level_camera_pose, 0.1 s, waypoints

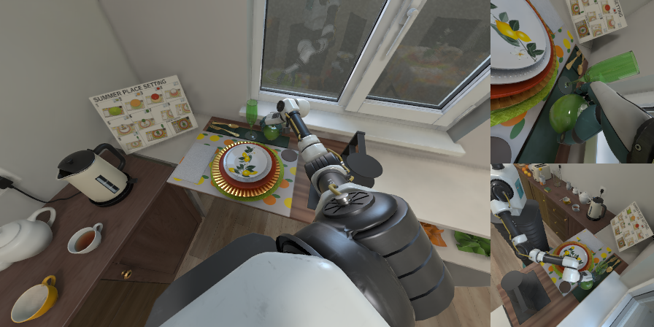R 142 592 675, 12 95 28, -93 1 37, 84, tips 15 -2 124, 21 97 125, 4 99 125, -12 95 121, -28 93 108. Base. Camera 681, 0 79 61, 100 0 0
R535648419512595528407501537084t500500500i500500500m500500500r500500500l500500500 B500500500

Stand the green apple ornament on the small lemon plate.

R534644413519595524419501559070t500524500i500488502m500493501r500497500
